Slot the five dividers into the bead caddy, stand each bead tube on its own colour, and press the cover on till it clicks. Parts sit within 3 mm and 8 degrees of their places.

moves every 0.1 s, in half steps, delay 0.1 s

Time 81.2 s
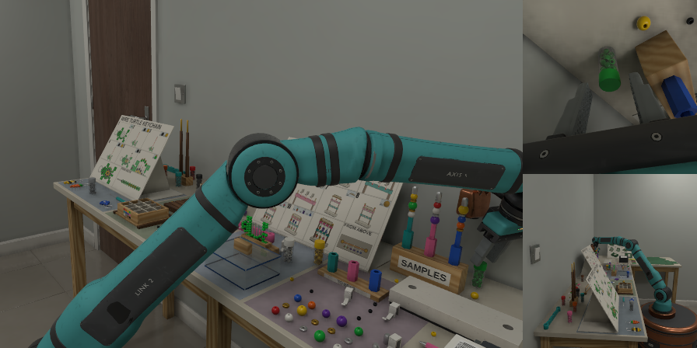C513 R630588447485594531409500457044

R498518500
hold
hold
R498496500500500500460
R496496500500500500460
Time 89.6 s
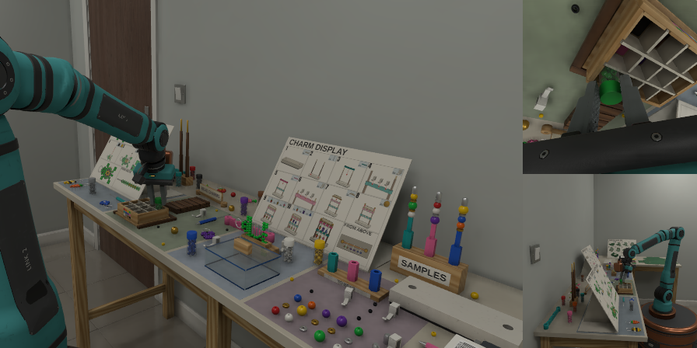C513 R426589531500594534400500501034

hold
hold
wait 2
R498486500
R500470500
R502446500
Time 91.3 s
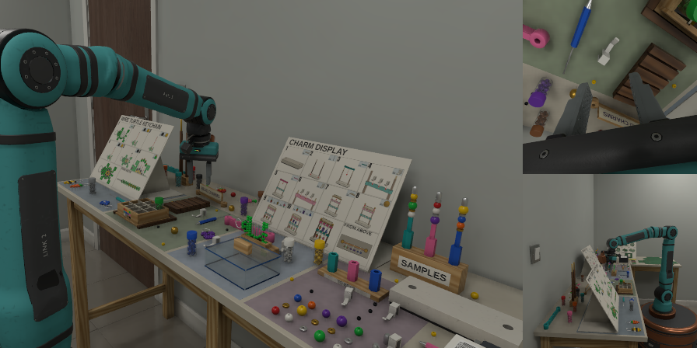C513 R461575542500599514400499505044

R641528542480504498500
R629528539482504499500
R614526533484504501500
R584520525
R559514517492502499500
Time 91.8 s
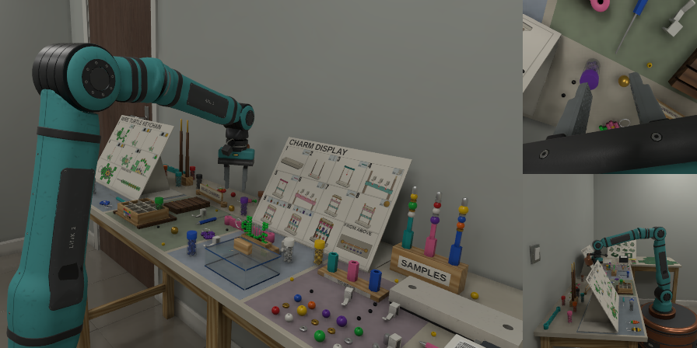C513 R487580550499600502400499508044

R531506509
hold
hold
hold
R500508498
R500520498
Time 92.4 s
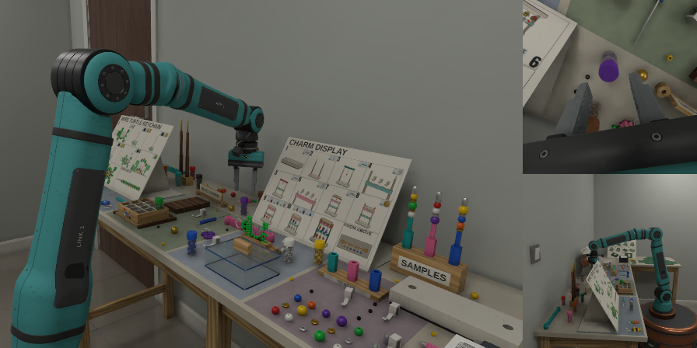C513 R491582551500600500400500508044

R500534498
R498542498
R498542498
R498534498
R500520498
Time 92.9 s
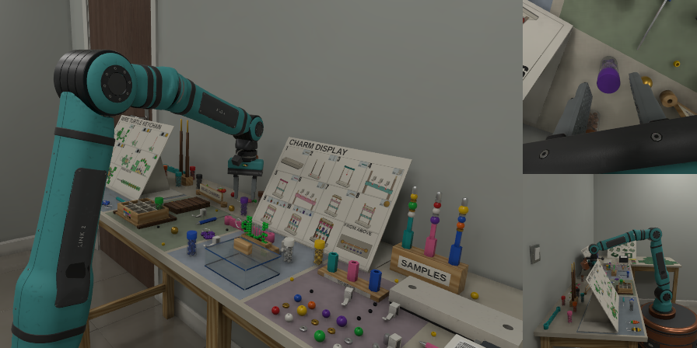C513 R491590551500600500400500508044

hold
hold
R500498498500500500460
R500498498500500500460
R500498498500500500468
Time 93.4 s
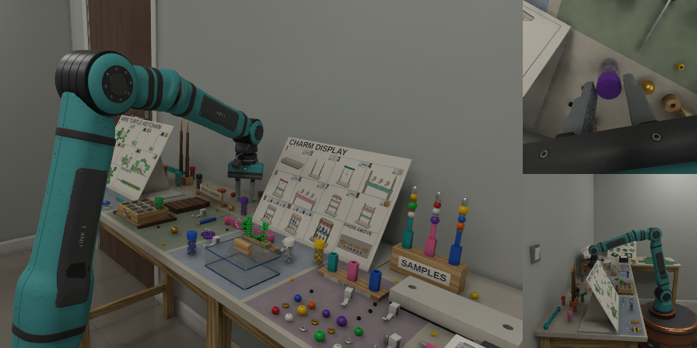C513 R491591551500600500400500508024

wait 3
R498484498
R498470498
R498446498
R498428498
R488416497
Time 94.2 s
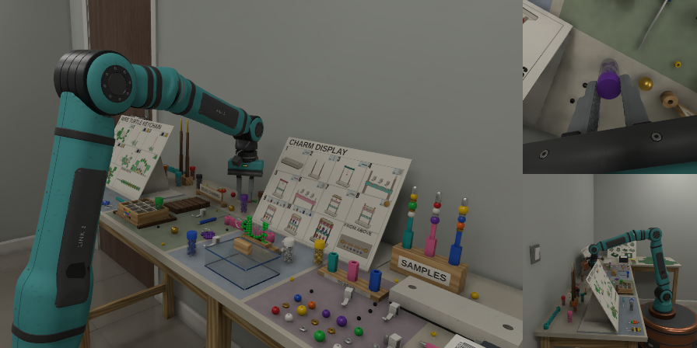C513 R491586551500600500400500508024

R473416492
R437422485500498500500
R404434476
R372448469500496500500
R354462466
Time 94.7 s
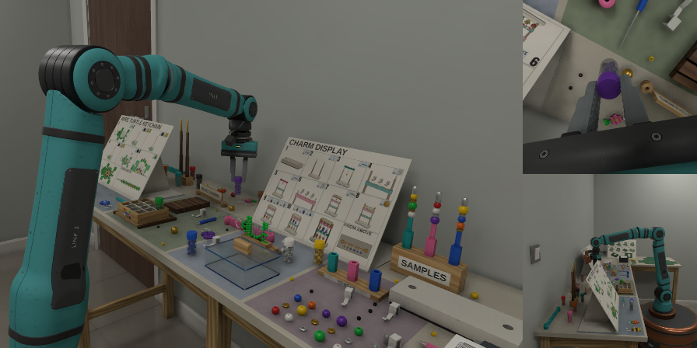C513 R480571549500600500400500507024

R347474463500496502500
R345482463500496502500
R343490461
R343496461500496502500
R345504461500496502500
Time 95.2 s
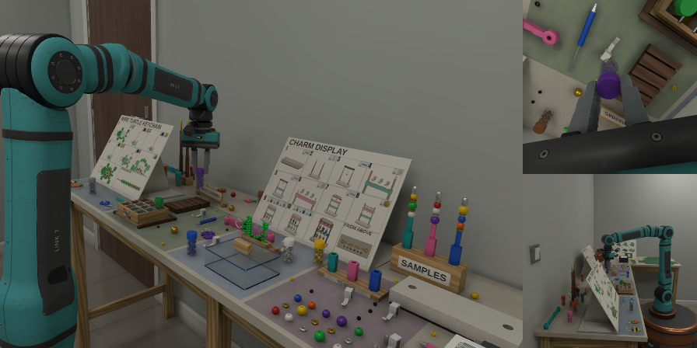C513 R449567542501600500400501505024

R349510461
R362516465500496502500
R380520468
R410518474
R437514481
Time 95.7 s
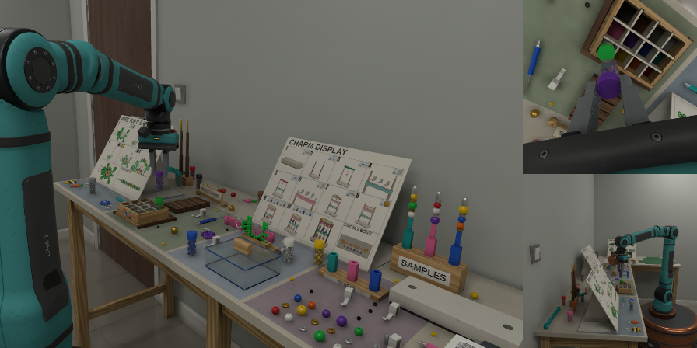C513 R421569535501600500400501502024

R465508489
hold
hold
hold
hold
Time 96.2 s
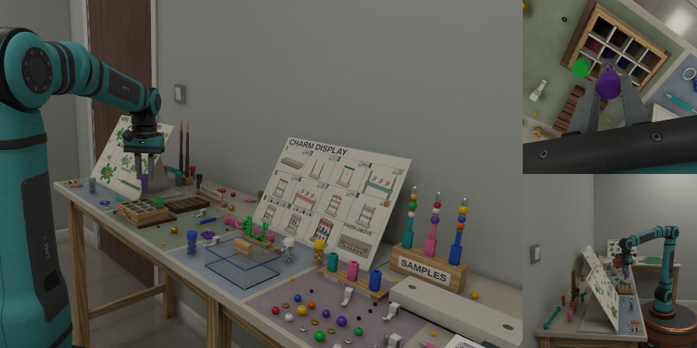C513 R415571533500600500400500502024

R500508498
R500520498
R500540498
R500552498
R500554498
R500550496
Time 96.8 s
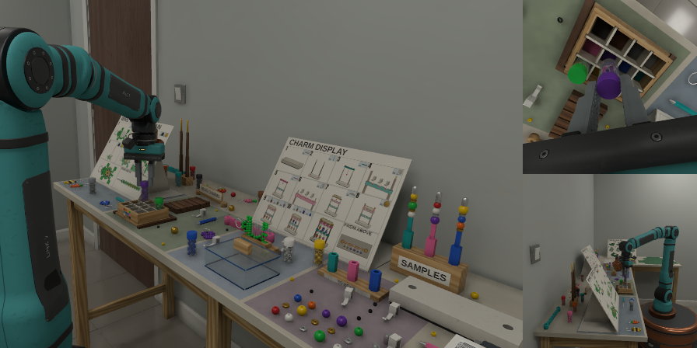C513 R415579533500600499400500502024

R500544498
R500540496
R500536498
R500530498
hold
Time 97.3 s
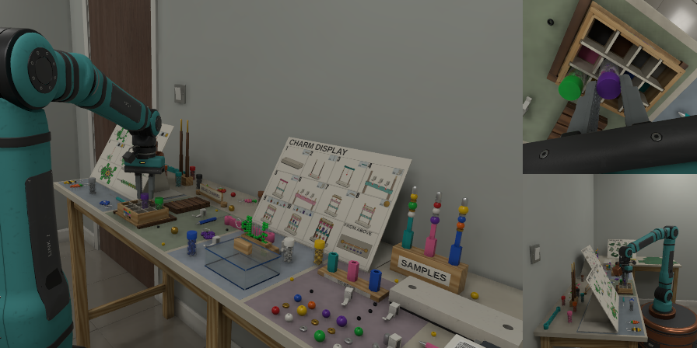C513 R415588533500600499400500502024

R500508498
hold
hold
R500498498500498500510
R500498498500498500507
hold
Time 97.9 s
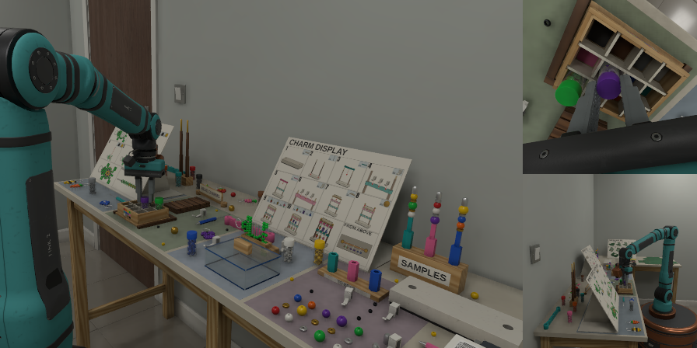C513 R415589533500600500400500502033

hold
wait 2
R500484498
R500470496
R506448495
R519434488
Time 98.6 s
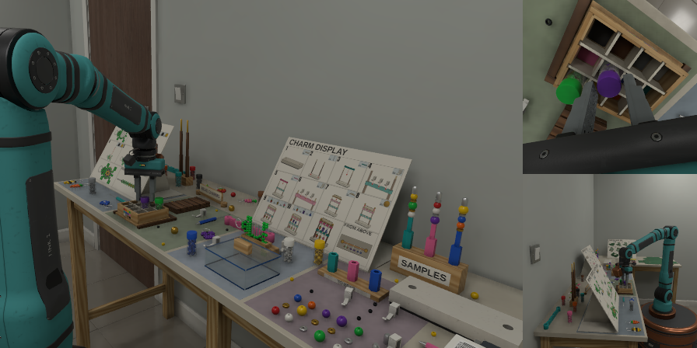C513 R415587533500600500400500501031

R548430474
R582434461
R611448445
R630460438500500500513
R640470433
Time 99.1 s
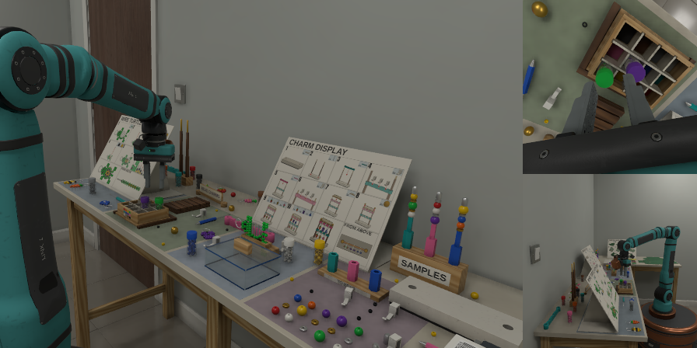C513 R428574527499600500400499501031

R644478432
R646484430
R646488430
R646490430
R646492430500498496500
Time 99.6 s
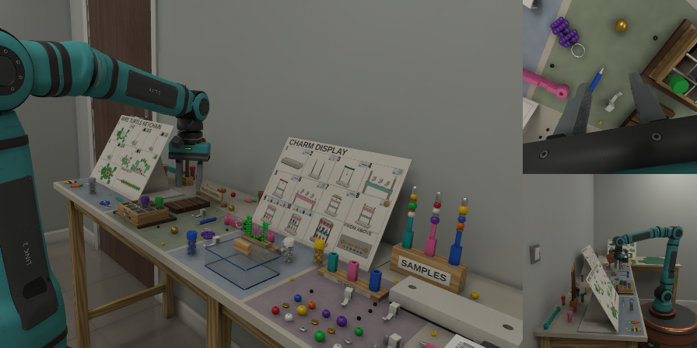C513 R457571513499600500400499501044

R646494428
R646496428
R646500428
R646502428
R644506428498498498500
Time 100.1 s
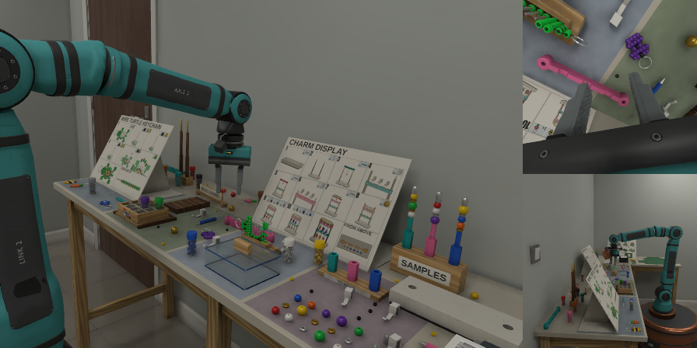C513 R487570499499600501400499500044

R643510426
R641518423
R639524421
R635534417498498498500
R631538417
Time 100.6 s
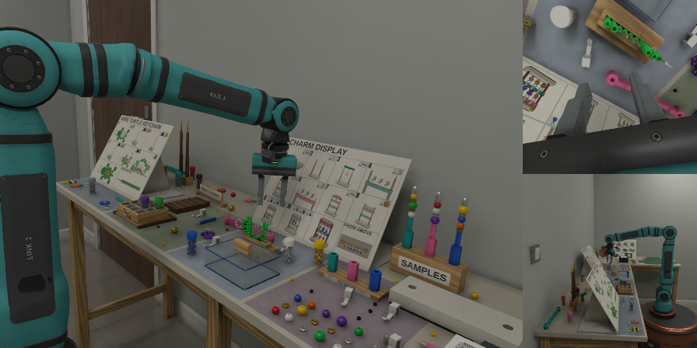C513 R516573484499600501400499499044

R621540420
R606538429
R579528446500498498500
R553520462
R528510480
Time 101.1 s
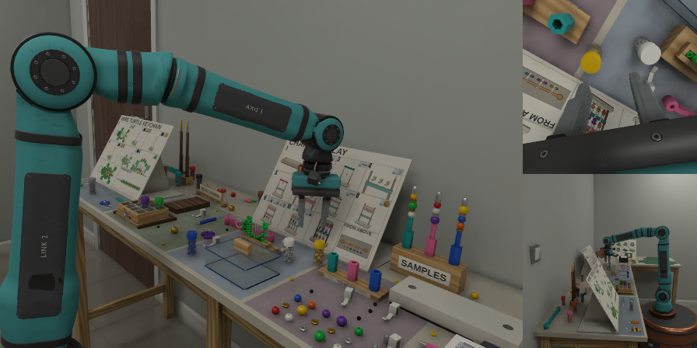C513 R538580470500600501400500498044

hold
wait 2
R498498500
hold
hold
R496498502
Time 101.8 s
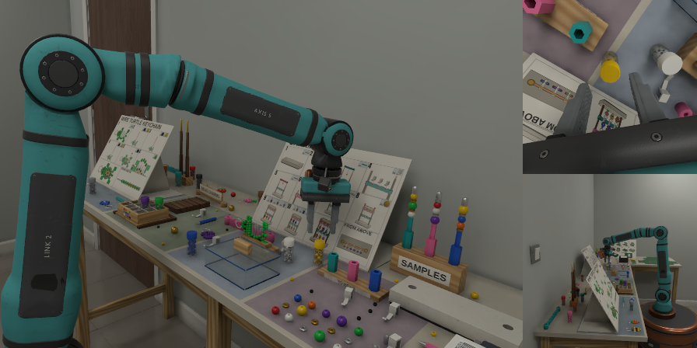C513 R541582468500600501400500498044

hold
hold
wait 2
R498508500
R498518500
R498534500
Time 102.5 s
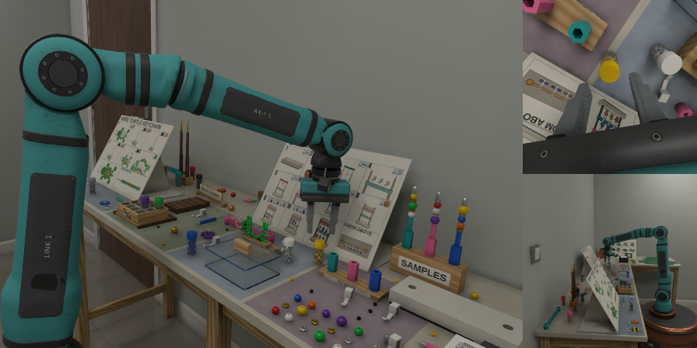C513 R541583468500600501400500498044

R498542500
R498542500
R498534500
R498522500
hold
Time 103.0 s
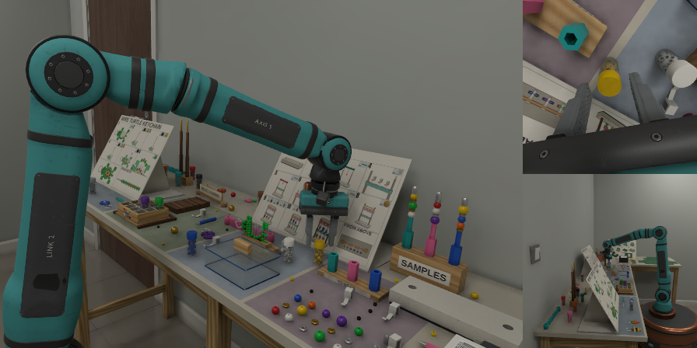C513 R541591468500600501400500498044

hold
R498498500498500500460
R498496500498500500460
R498496500500500500468
hold
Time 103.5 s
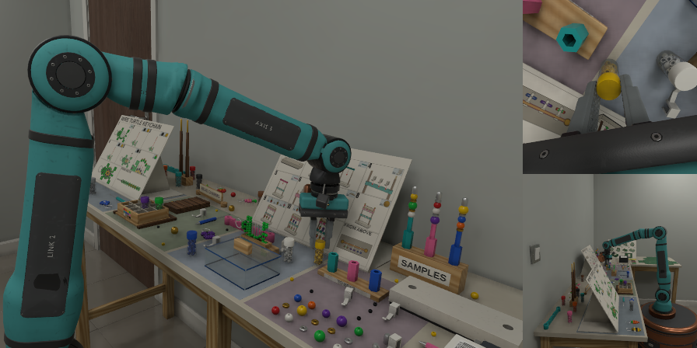C513 R541591468500600500400500498024

hold
R496498500
hold
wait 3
R498482500
R498466500
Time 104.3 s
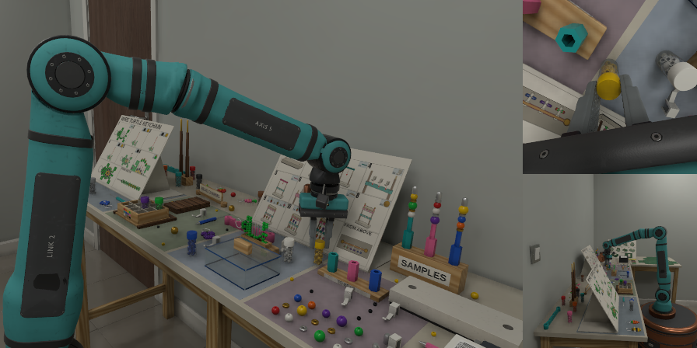C513 R541591468500600500400500498024

R498442500
R496426502
R483418511
R466418525
R434426551
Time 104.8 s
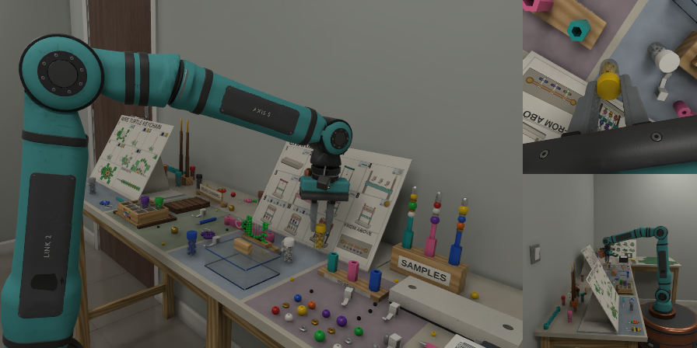C513 R539578470500600500400500498024

R408434573
R384448589
R372456596
R366466597500502500500
R364472597
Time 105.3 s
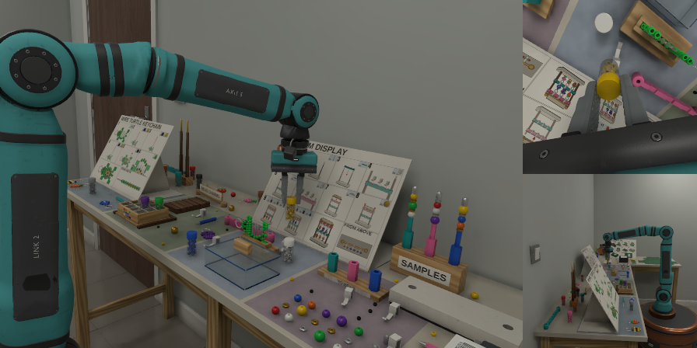C513 R517567486501600500400501498024

R362478595
R358482593
R356488588502502502500
R353490584
R351494580
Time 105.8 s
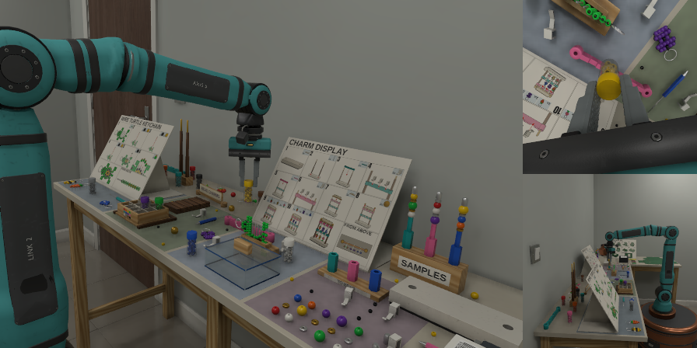C513 R489564505501600499400501499024

R349498576
R347502574
R345504573502502502500
R345506573
R348508572
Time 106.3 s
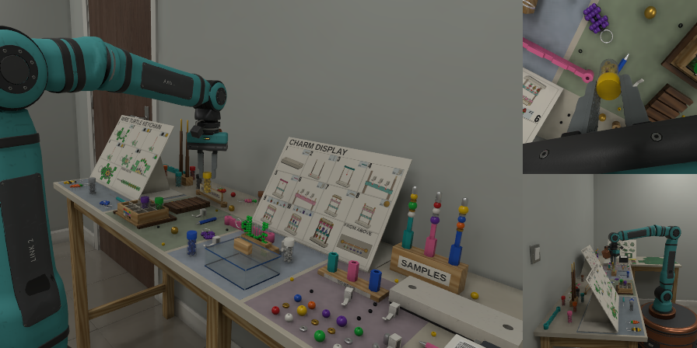C513 R458564521501600500400501500024

R348514570
R350520568
R358526563
R373530556500502502500
R404526542
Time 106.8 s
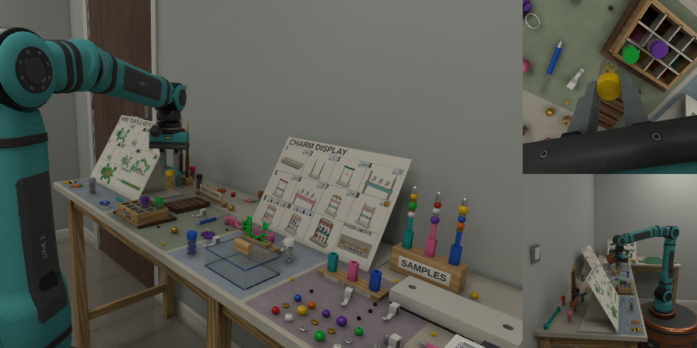C513 R429568535501600500400501501024

R433520529
R465512515
hold
hold
hold
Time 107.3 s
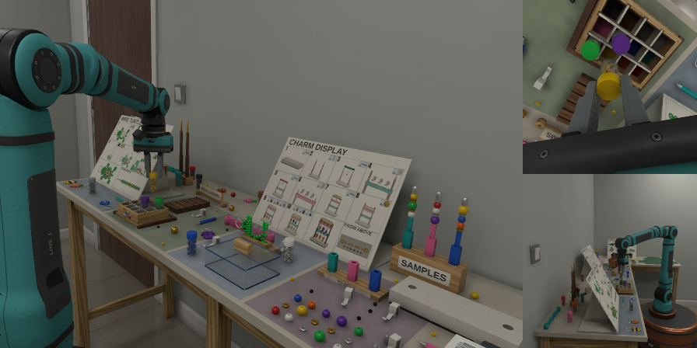C513 R420571539500600500400500501024

hold
hold
R500498496
R502496494
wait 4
R500508498
R498522498
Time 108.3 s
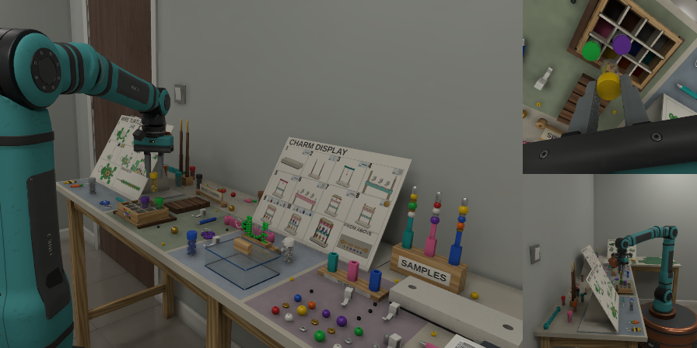C513 R420571538500600500400500501024

R498540498
R498554496
R500554496
R500550496
R500544498502500500500
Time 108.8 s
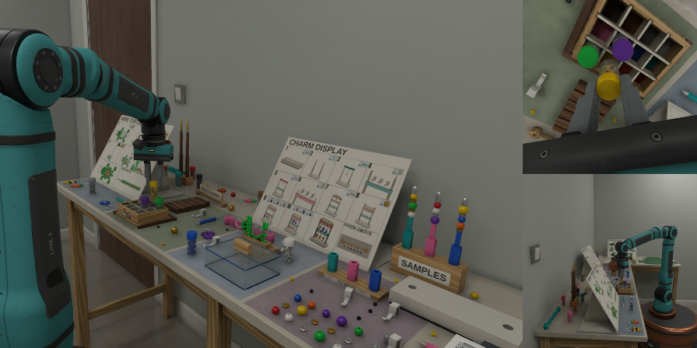C513 R420580538500600499400500501024

R500542498
R500536498
R500530498
R500518498
hold
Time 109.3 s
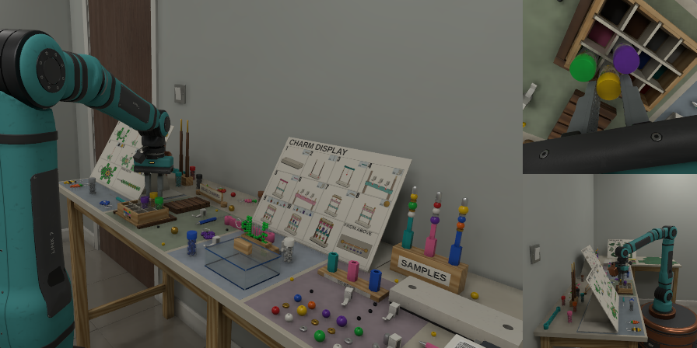C513 R420588538500600500400500501024

R500500498
hold
hold
R500498498500500500510
R500498498500500500507
hold
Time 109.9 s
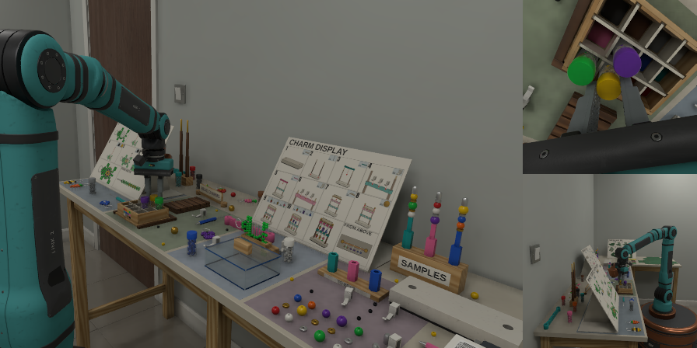C513 R420589538500600500400500501031

hold
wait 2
R500484498
R500468496
R503444492
R510430481
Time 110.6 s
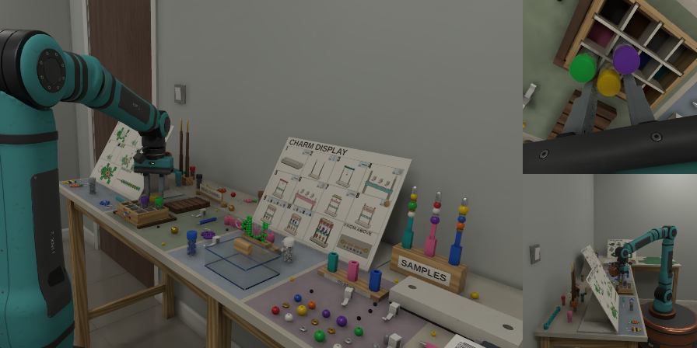C513 R420586538500600500400500501031

R526428456
R544436427
R565456397500498500500
R576474378500498500513
R583492366
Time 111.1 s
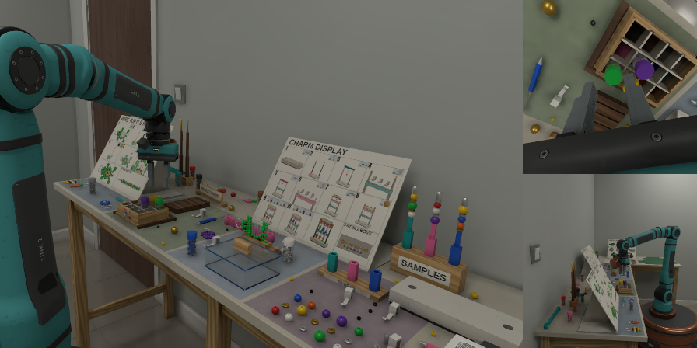C513 R430574524500600500400500501034

R586506361500498500500
R586514361
R586518361498496498500
R586522363
R586524363
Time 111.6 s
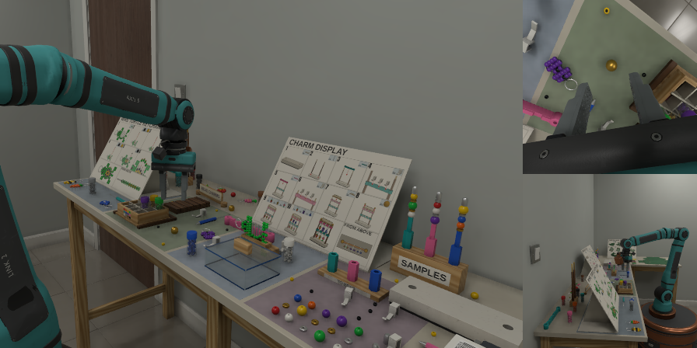C513 R447577496499600501400499499044

R579524372
R570522383498498498500
R553516412
R537512439
R521506466
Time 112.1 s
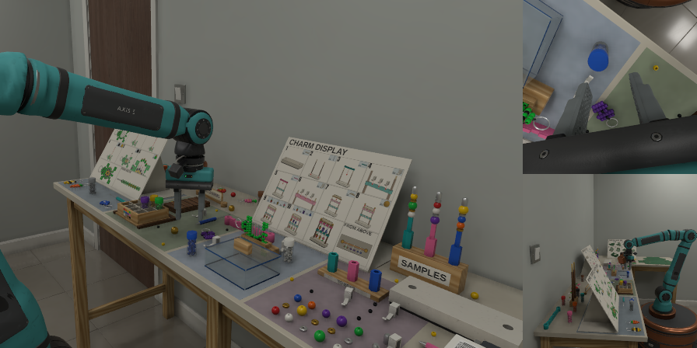C513 R461581474500600500400500498044

hold
hold
R500498498500500500500
hold
hold
hold
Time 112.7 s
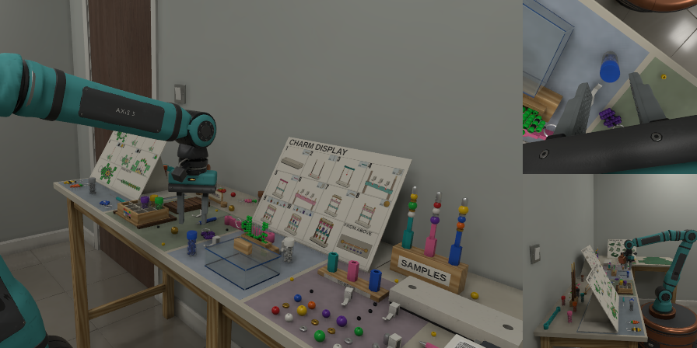C513 R462582472500600500400500498044

hold
hold
R496498500
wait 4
R500508500
R500520500
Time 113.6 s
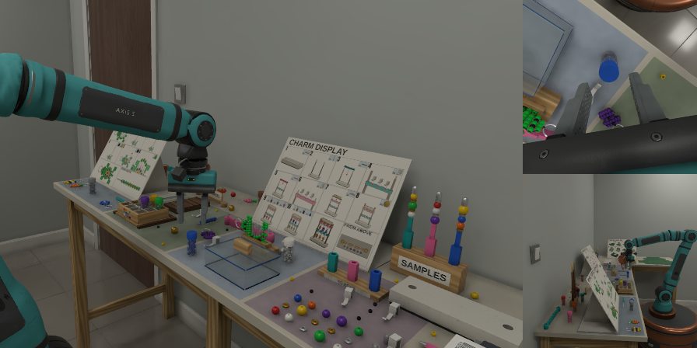C513 R462582473500600500400500498044

R498536500
R498544498
R498542498
R498536498
hold
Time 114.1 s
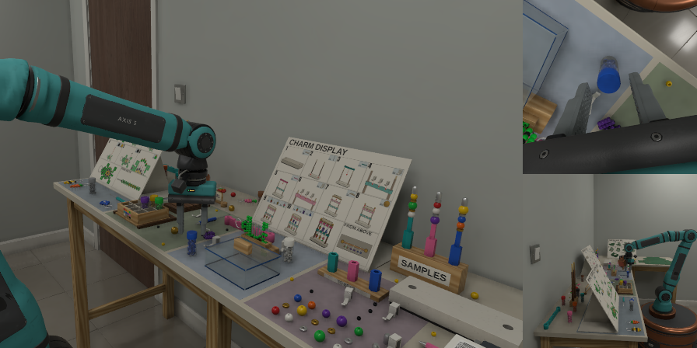C513 R462590473500600500400500498044

R498510498
hold
R500500498500500500460
R500498498500500500460
R498498500500500500468
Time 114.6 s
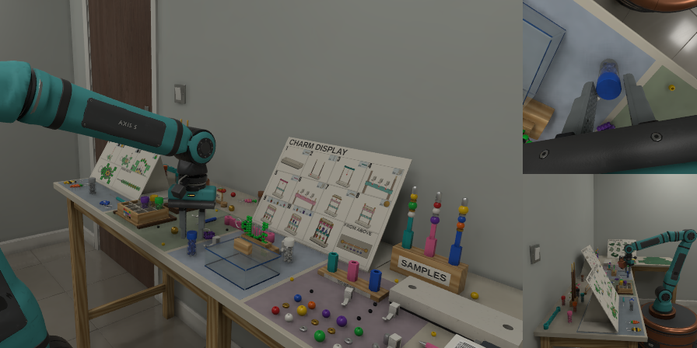C513 R462591473500600500400500498024

hold
hold
hold
R500484498
R500466498
R500442498
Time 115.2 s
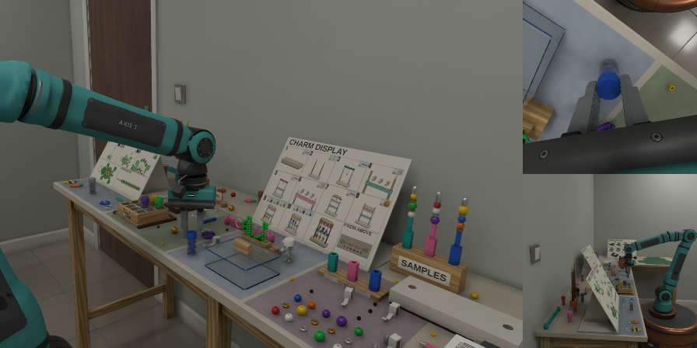C513 R462591473500600500400500498024

R498426500
R489416511
R476418526
R451426556
R431436585500502500500
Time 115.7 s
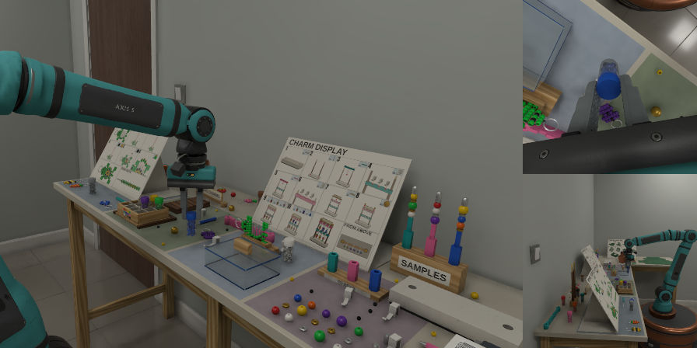C513 R460576475500600500400500498024

R411450609
R402462622
R395474628502502502500
R393482630
R393490630502502502500
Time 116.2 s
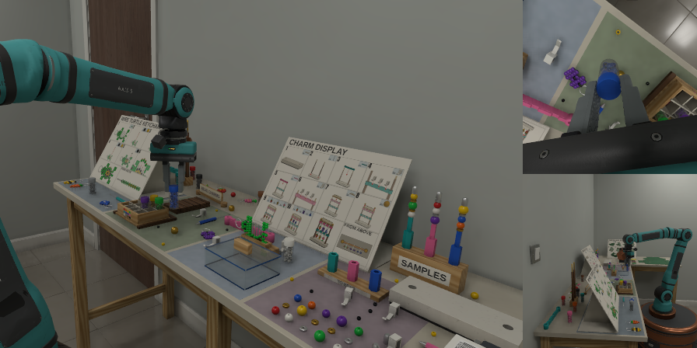C513 R442567498501600499400501499024

R393494630502502502500
R393502632
R395508630502502502500
R402518620
R415524605
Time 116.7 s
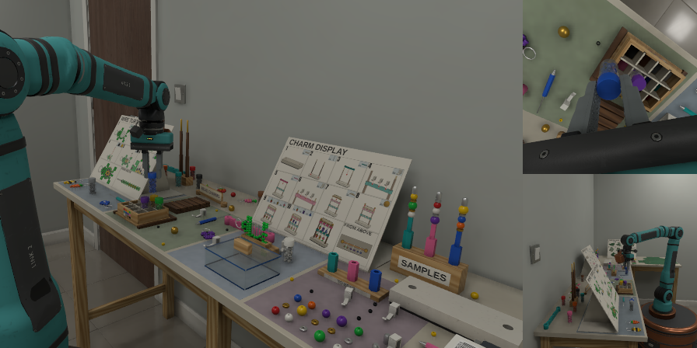C513 R420567524501600499400501500024

R435524579502502500500
R455520554
R476512528
hold
hold
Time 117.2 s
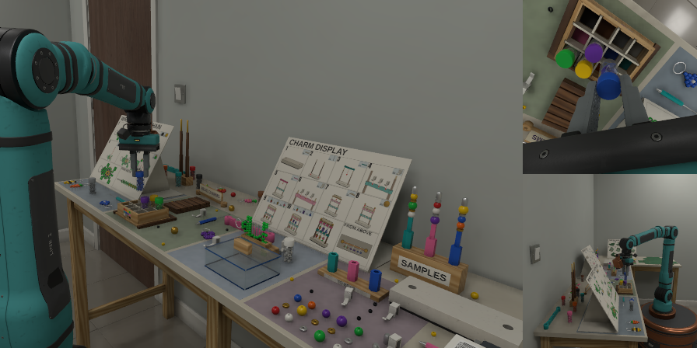C513 R409571538501600500400501501024

hold
R500498498
hold
hold
hold
R502496496
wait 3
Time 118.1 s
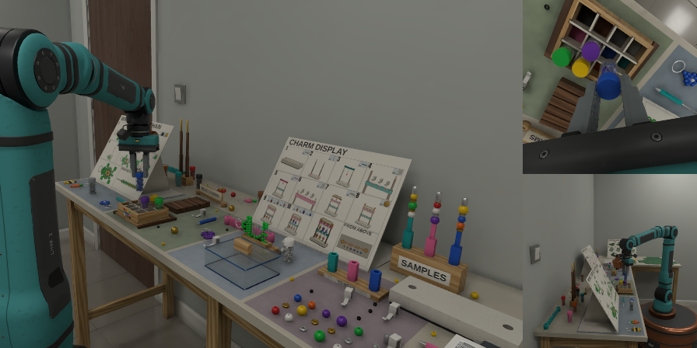C513 R409571538500600500400500501024

hold
R500508498
R500520498
R500540498
R500552498
R500556498
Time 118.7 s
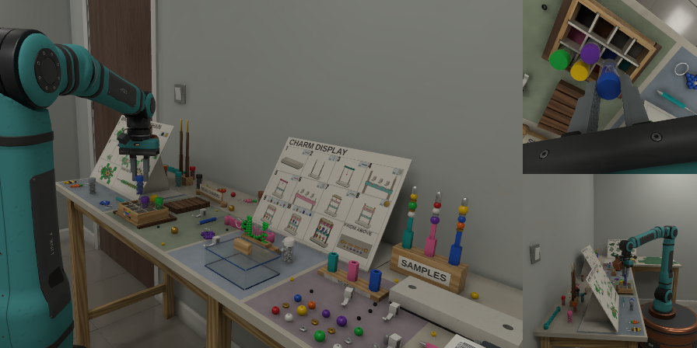C513 R409576539500600500400500501024

R500550496
R500544496
R500540496
R500536498
R500530498
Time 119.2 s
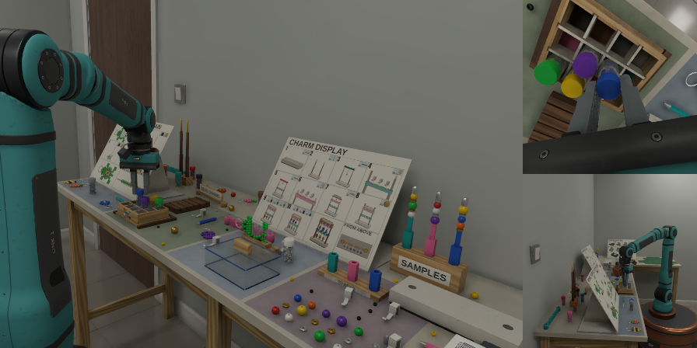C513 R409586538500600500400500501024

R500518498
R500508498
hold
hold
hold
R500498498500500502510
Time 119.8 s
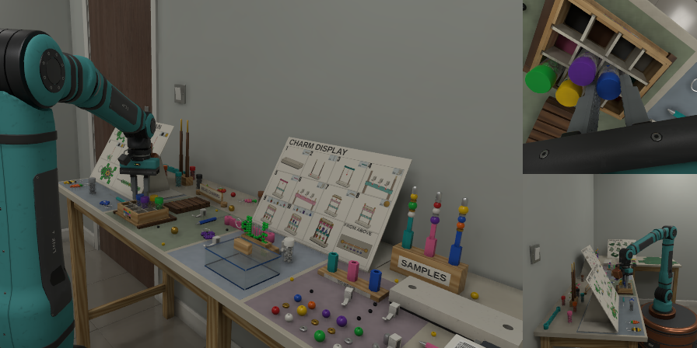C513 R409589538500600500400500501024

R500498498500500502507
hold
hold
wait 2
R500482496
R500464496
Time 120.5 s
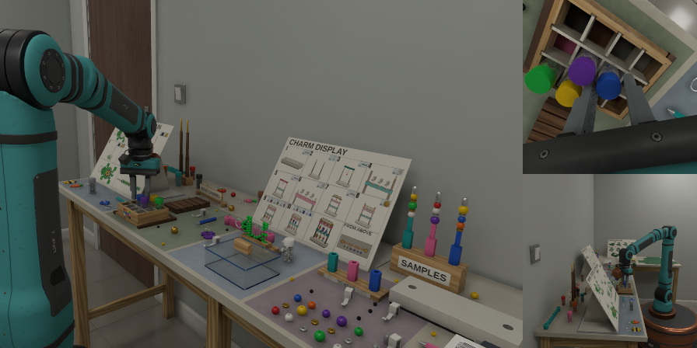C513 R409589539500600500400500501031

R505436492500498498500
R511414489500492498500
R530392472500480500500
R550374456500468500500
R571368440500456500500
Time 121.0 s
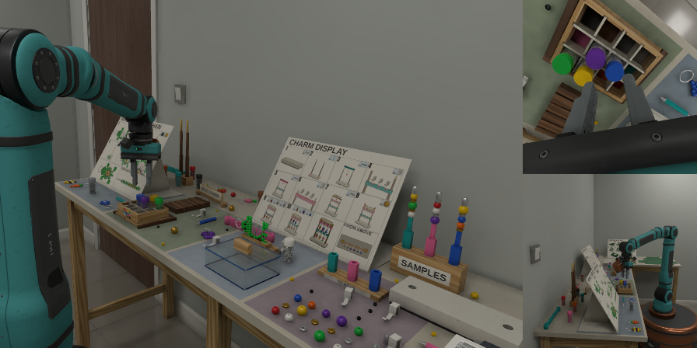C513 R413572535500600500400500492031

R582368431500448500513
R588374427500444500500
R591378423500440500500
R595380422498438498500
R595380420498438498500
